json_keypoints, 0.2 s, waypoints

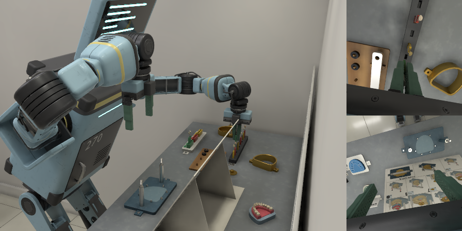R 340 -135 334, 0 0 -100, 0 100 0, 110. L 511 405 87, 0 1 -100, 100 2 0, 5. Base. Camera 795 -964 693, -36 86 -35, 92 39 0
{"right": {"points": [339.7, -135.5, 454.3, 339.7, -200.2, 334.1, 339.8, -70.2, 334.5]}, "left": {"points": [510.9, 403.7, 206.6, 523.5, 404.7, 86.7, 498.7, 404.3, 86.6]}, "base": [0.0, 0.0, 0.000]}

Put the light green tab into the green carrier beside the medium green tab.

{"right": {"points": [339.5, -135.2, 454.1, 339.5, -199.9, 333.9, 339.7, -69.9, 334.3]}, "left": {"points": [469.8, 404.8, 222.6, 479.9, 405.7, 102.6, 459.9, 405.4, 102.6]}}
